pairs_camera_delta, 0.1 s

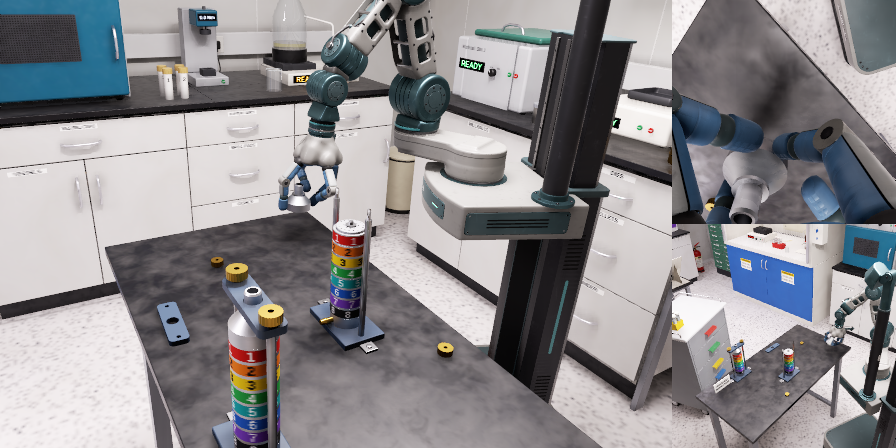R -56 -52 1280, -14 92 36, 49 38 -78, 47, tips 0 -33 128, 0 0 151, 0 33 127, -73 0 159. Base. Camera 573, 4 -91 -42

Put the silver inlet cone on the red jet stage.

position x=+27 y=-2 z=-47 rotation rx=+0.1 ry=+0.3 rz=-0.6 index index_x=-6 index_y=+0 index_z=-4 middle middle_x=+0 middle_y=+0 middle_z=+0 ring ring_x=+9 ring_y=+0 ring_z=+1 | base forward=+0 left=+0 turn_left=+0.0
